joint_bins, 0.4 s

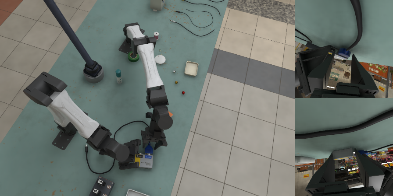R joints -7 -5 145 -2 69 -22, 393 -298 15, 67 27 -69, -38 93 0, 61. L joints 50 60 46 29 69 -5, 425 -220 25, 14 -73 -67, 91 36 -20, 50. Camera 534 -512 1060, -19 43 -88, 90 44 2

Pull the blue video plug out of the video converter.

128 128 128 128 128 128 173 128 128 130 123 128 129 170
